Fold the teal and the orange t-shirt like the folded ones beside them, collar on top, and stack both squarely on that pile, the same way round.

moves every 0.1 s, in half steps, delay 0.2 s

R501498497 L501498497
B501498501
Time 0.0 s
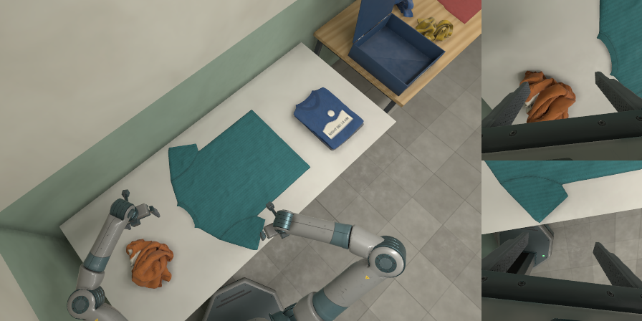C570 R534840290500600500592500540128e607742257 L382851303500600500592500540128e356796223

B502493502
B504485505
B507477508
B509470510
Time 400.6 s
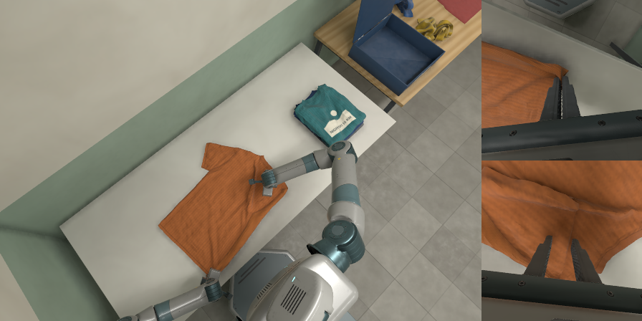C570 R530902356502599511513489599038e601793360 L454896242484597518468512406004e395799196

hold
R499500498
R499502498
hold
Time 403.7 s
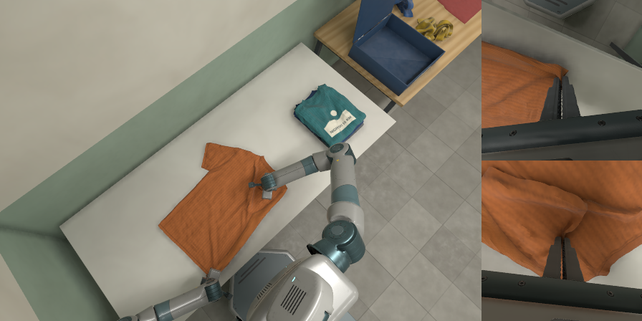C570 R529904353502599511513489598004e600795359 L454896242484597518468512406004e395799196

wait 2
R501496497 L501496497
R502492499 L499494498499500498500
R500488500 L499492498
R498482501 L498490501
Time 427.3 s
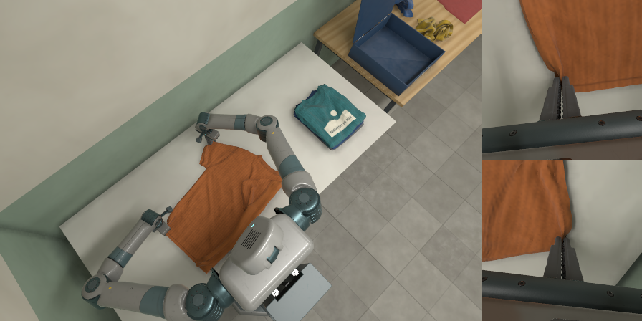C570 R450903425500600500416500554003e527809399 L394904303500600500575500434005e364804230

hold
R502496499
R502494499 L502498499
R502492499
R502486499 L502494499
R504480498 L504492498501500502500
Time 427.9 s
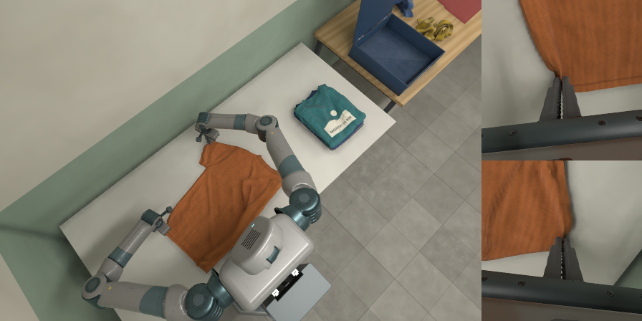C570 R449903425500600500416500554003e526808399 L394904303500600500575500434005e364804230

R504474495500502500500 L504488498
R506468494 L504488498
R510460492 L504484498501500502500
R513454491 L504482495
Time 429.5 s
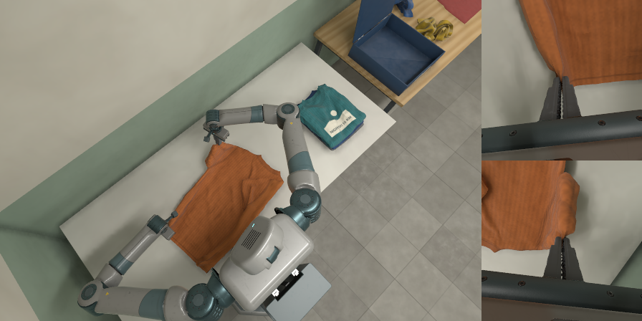C570 R465876412502600498418502557003e548795407 L399894299492599507575511435005e363801225

R575468433497504495500 L523490480509500511500
R579472431495504496500 L522490478510500510500
R579478429495504496500 L522492478510500510500
R581484428495504496500 L522492478510500510500
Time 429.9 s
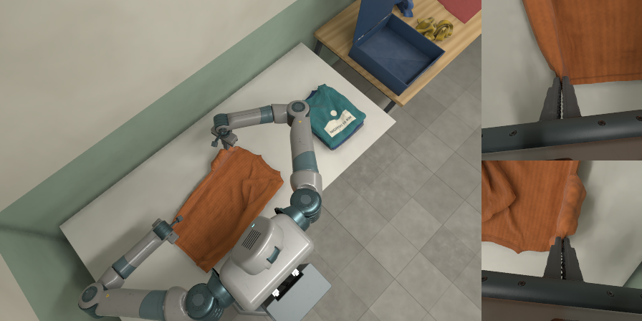C570 R476869402503600497419504559003e558792408 L402892296486598511574518436005e363803223

R581492428495504496500 L524496478509500511500
R582496429495504496500 L524498478509500511500
R580502430497504495500 L524500478510500510500e507518496
R579504429497504495500 L524502478510500510500
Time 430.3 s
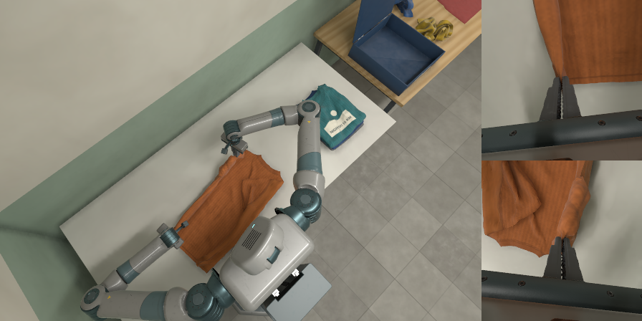C570 R489867391505600495420507560003e569791407 L406891293481597517573526437005e364805221

R578510430497504495500 L522502478510500510500
R576512431495504496500e548500487 L522504478509500511500
R573518434 L521506479509500511500
R571526438496504497500 L522508481509500511500
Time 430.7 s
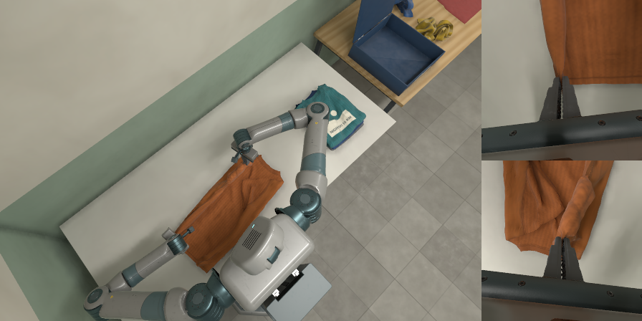C570 R502868380507600494422509562003e579791405 L410891290475594522571533438005e365809220

R567532440496504497500 L520512482508500510500
R562536443498504496500 L518512483509500509500
R558540447498502496500 L518514483508500507500
R554544452498502496500 L516514484507500508500
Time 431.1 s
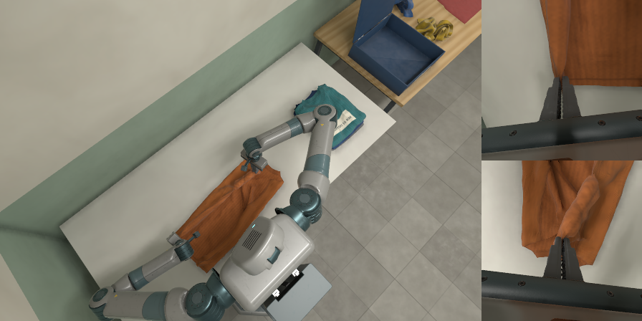C570 R515872369509599492424512563003e587792403 L413893287469591527569541440005e368814219

R549548457498502496500 L515516485507500508500
R544552460498502496500 L513518486506500506500
R536554466 L511520487506500506500
R530554472499502498500 L509518491
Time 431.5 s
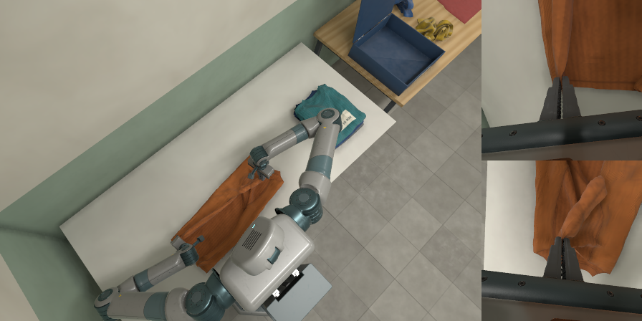C570 R523880362511599491425514564003e592795400 L416896284465589530567546442005e370819218

R522550478 L508518493
R518548483 L506516494501500502500
R514542488 L504516495501500502500
R509538491 L504514495
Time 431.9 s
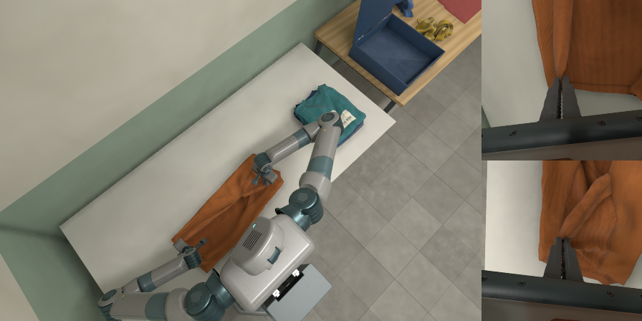C570 R528889358512599490425515565003e595799398 L417899283463587532566549443005e372823217

R507530492 L501510497503500501500
R504524495 L501508497
R503518496
R501512497 L501504497
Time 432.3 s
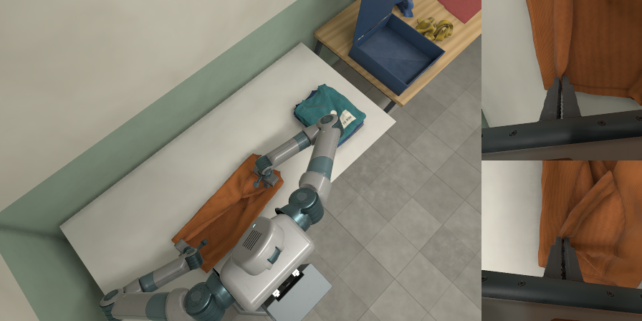C570 R529894357512599490425515565003e595803397 L418901283462587532566550443005e373825217

hold
hold
hold
hold
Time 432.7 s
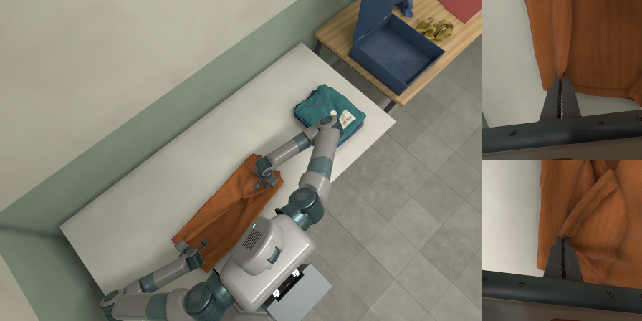C570 R530897356511599490425515565003e595804397 L418902283462587533566550444005e373825216

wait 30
R500498500
R498500505
R493500513
R490502519e490492508 L500498500
R488502523 L500496500
R488502523 L498494501
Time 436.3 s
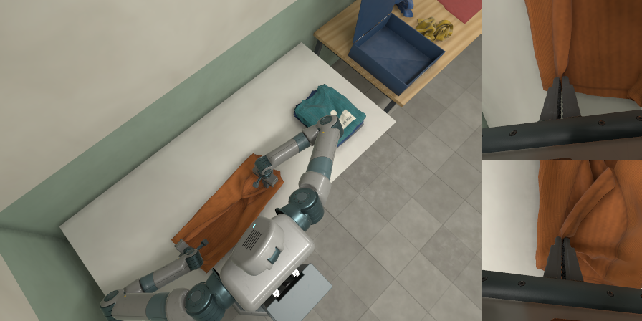C570 R529897357512599490425515565003e595804397 L418902283462587533566550444005e373825216

R488500520
R493500513
R497500506500500500513 L499496498501500502512
L501496497
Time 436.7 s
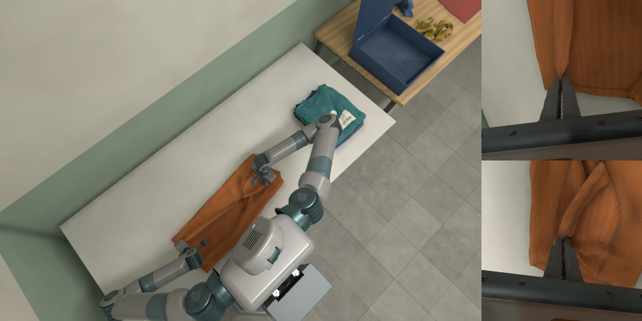C570 R527898361512599490425515565003e593803398 L417901283462587533566550444005e373825216

R500498500500500500515 L504494495500500500512
L506492494496500497500
R501498497500500500506 L508488493493502495500e491484512
R501492497 L510488490486502487500e484472513
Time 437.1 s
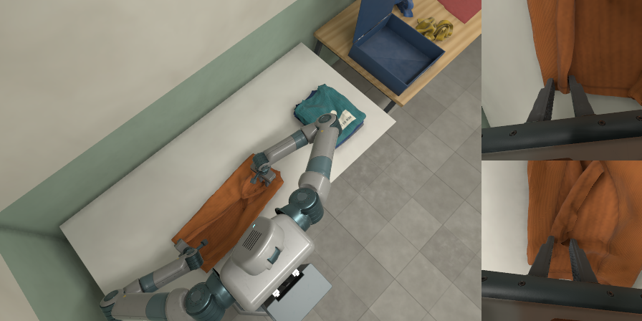C570 R527898362512599490425515565030e593802398 L418901283462586533566550444029e373825216

R501486497 L515486485482500480504e479462512
R498470501 L519478480476500472500e475452509
R495456503500500500504 L521466479471500468504
R489440509 L518450483469500465500
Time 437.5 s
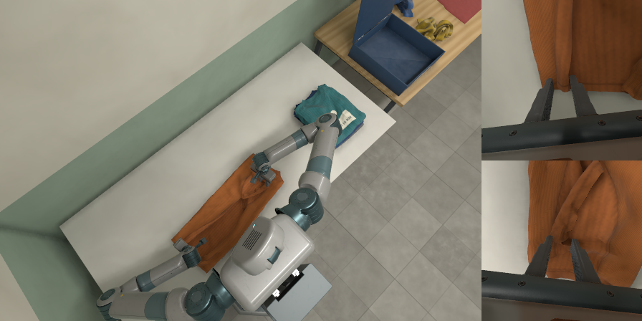C570 R527897362512599490425515565036e593802398 L419899282467590528568543440033e371821218

R486432512 L514438488468500463504
R481434515 L508430493469500465500
R478442519 L505430497474500469500
R483460514 L504448498481498478500
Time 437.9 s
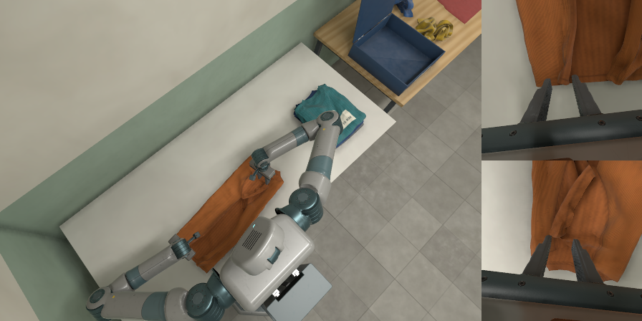C570 R525887364511599490425515565040e594799399 L422891279487599510574516435041e366811219

hold
hold
L501496497499500498500
hold
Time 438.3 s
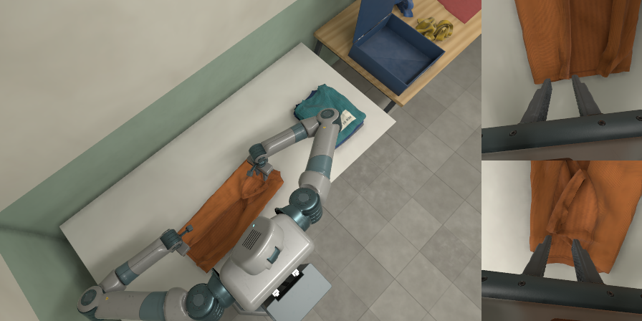C570 R522882366512599490425515565040e592796400 L422884279499600500575501434041e363802220

hold
hold
hold
B499500500
B492500503
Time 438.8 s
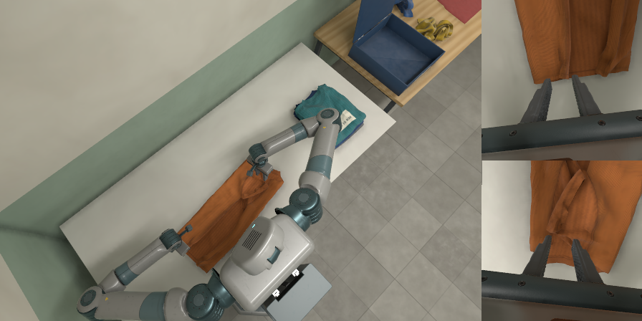C570 R522881366512599490425516565040e592795400 L422884279500600500575500434041e363802220

B479500509
B464499515
B452499520
B444499522
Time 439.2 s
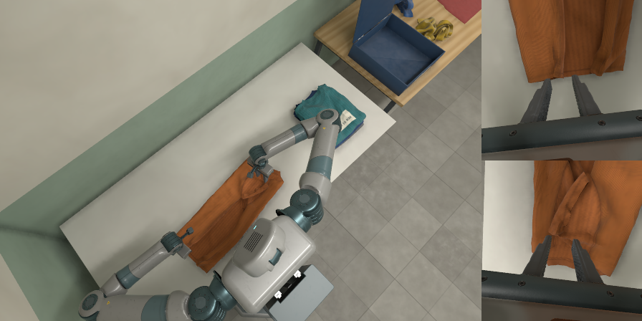C570 R523882363512599489424516563040e593795398 L425884274500600499577500436041e366802215

B443498523
B446498522
B454499519
B466500514
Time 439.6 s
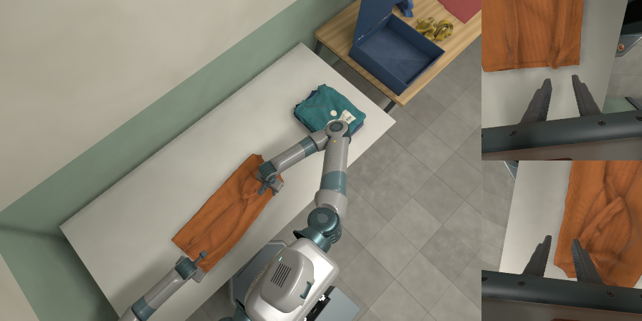C570 R534881343512599491420515558040e600795386 L442883248499600500581501441041e385802188

B481500509
hold
hold
hold
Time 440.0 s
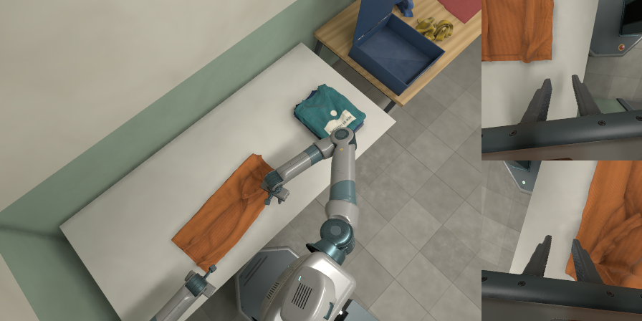C570 R539881335513599492418515555040e604796378 L451883236499600500583501444041e399802171

hold
hold
hold
hold
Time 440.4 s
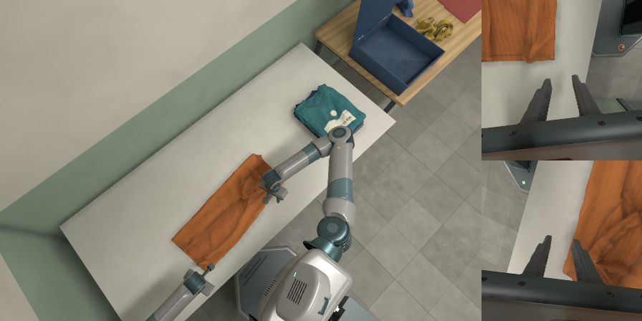C570 R538882336513599491418516555040e603796378 L449884237500600500583500444041e398802171

R499500498
hold
hold
hold
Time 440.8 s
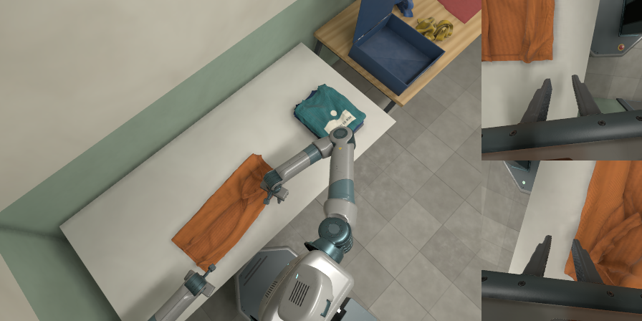C570 R539881335513599491418515555040e604796378 L450884236500600500583500444041e399802171

hold
B500503500
B500513501
B499527502
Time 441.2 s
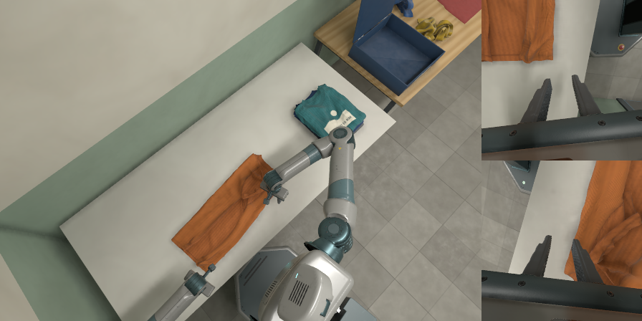C570 R538881335513599491418516555040e604796378 L450884237500600500583500444041e398802171

B499534502
B499531502
B499517501
hold
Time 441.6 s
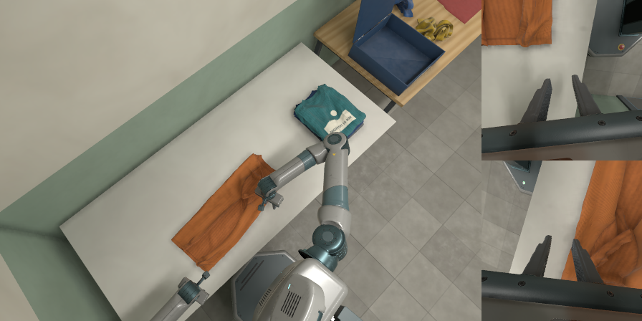C570 R530881326513599491418516555040e597796371 L442884227500600500583500444041e393802162

hold
hold
hold
hold
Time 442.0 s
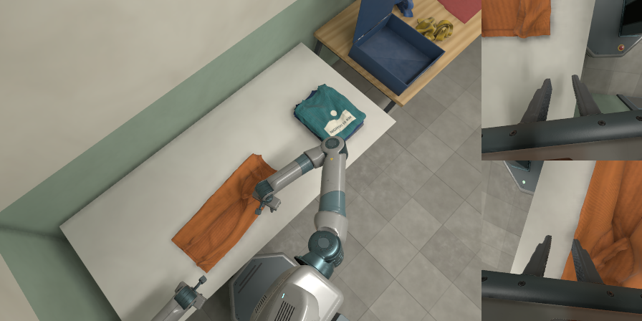C570 R530882325513599491418516555040e594795367 L442883226500600500583500444041e390802160

hold
hold
hold
hold
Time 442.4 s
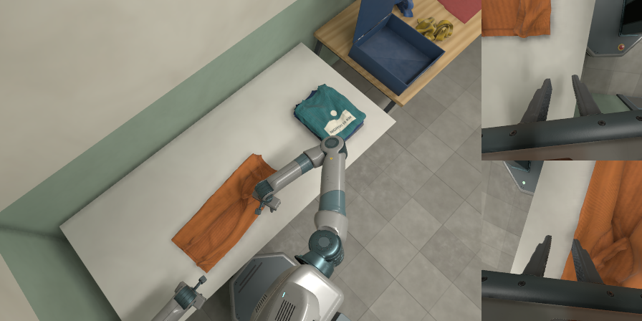C570 R529881324513599491418516555040e594796368 L441884225500600500583500445041e390802159

hold
hold
hold
R496498497 L502498499500498500500
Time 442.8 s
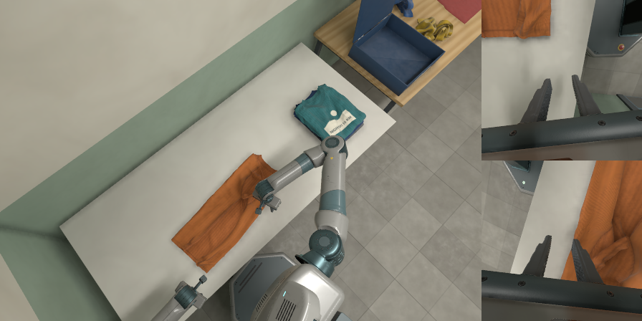C570 R529881324513599491418516555040e594796367 L441884225500600500583500444041e390802159

R493498499500504500500 L501498502500496500500
R482496501503506501500 L504498507500494500500
R474494503503510501500 L506500511500490500500
R461494503503514501500 L506500515502484499500
